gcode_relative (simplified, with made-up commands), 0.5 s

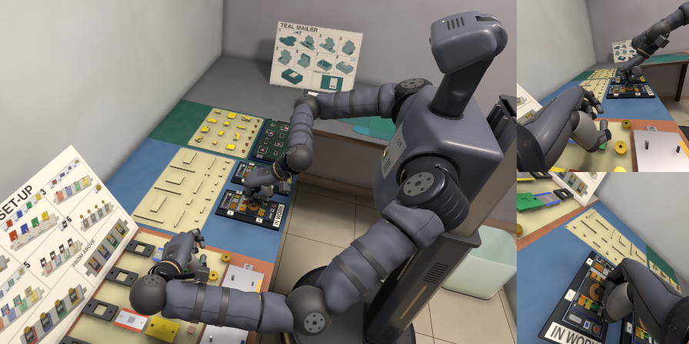R 457 56 28, 1 0 -100, 100 0 1, 0, tips 21 44 80, 17 47 124, 6 43 74, -10 40 67, -23 38 60. L 520 309 70, -34 -53 -78, -43 82 -38, 4, tips 18 -34 107, 18 -61 108, 6 -43 73, -10 -40 66, -21 -39 59. Base. Camera 330 800 790, 13 -75 -65, -96 -25 10

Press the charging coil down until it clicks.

T1 G91 G1 X-3.2 Y0.2 Z-15.1
T1 M100 (index) 0.0 -1.8 -0.5
